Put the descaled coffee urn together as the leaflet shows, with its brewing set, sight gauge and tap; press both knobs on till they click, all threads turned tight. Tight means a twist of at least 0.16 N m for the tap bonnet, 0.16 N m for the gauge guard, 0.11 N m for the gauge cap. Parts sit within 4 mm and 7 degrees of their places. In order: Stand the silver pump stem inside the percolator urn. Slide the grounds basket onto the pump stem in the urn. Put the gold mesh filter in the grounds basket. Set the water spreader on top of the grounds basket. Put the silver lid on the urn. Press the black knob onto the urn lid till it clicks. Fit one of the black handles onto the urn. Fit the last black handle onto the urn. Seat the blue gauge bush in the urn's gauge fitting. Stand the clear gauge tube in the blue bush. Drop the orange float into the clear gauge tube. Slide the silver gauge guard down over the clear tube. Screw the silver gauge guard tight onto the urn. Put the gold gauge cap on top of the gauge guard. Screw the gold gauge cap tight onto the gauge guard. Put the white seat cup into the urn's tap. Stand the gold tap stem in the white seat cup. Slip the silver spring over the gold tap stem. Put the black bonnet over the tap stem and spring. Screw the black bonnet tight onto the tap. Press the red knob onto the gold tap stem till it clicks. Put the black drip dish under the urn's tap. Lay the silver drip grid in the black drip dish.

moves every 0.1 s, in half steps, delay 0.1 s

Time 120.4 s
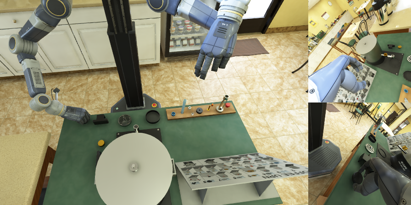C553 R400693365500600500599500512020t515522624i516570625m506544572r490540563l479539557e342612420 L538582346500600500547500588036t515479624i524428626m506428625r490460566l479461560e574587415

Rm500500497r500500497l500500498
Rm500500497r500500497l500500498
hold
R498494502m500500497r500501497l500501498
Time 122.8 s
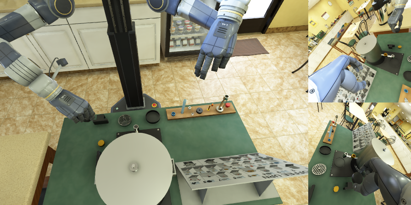C553 R439625328499600500592501460020t515522624i515569625m506545563r490543556l478541551e351578377 L538583346500600500547500588036t515479624i524428626m506428625r490460566l479461560e575587415

R569448437500524500500
R571456433498524500500e579458440
R576462432498524500500e584462447
R576468432498524500500e592470451
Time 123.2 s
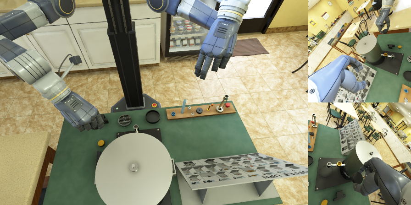C553 R452615316500600501584501446020t515522624i515569625m506545563r490543556l478541551e363571367 L538582346500600500547500588036t515479624i524428626m506428625r490460566l479461560e575587415

R576472430498524500500e597474460
R574476429498524500500e602476467
R571476433498522500500e605480475
R565480439496520500500e600484484
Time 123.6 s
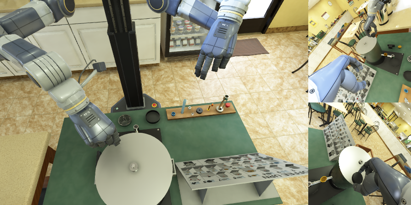C553 R472608298500600501571501430020t515522624i515569625m506545563r490543556l478541551e390564357 L539582345500600500547500588036t515479624i524428626m506428625r490460566l479461560e575587415

R554488445496518500500
R541494458498514500500
R529498469498510500500
R516504480498506500500
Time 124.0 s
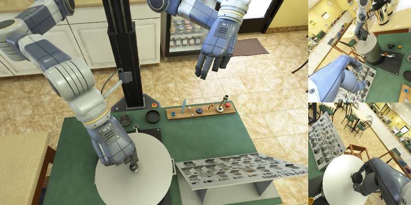C553 R484606287500600501562501422020t515522624i515569625m506545563r490543556l478541551e407562356 L539583346500600500547500588036t515479624i524428626m506428625r490460566l479461560e575587415

R507508489498504500500
R500508496
hold
R496502502
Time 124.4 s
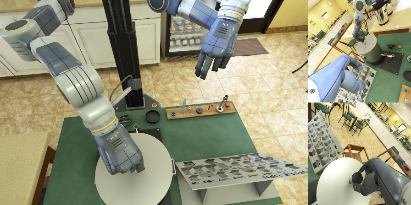C553 R486607284500600500560500420020t515522624i515569625m506545563r490543556l478541551e411563356 L539583346500600500547500588036t515479624i524428626m506428625r490460566l479461560e575587415

hold
hold
hold
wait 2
R493498505
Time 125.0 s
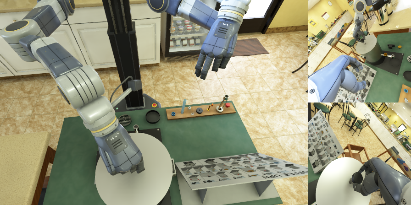C553 R486608284500600500560500420020t515522624i515569625m506545563r490543556l478541551e411563356 L539583346500600500547500588036t515479624i524428626m506428625r490460566l479461560e575587415

hold
hold
hold
hold
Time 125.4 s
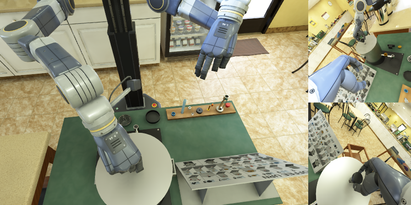C553 R486608284500600500560500420020t515522624i515569625m506545563r490543556l478541551e410563356 L539583346500600500547500588036t515479624i524428626m506428625r490460566l479461560e575587415

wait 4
R496504500
R494510497
R494514497
R496514500
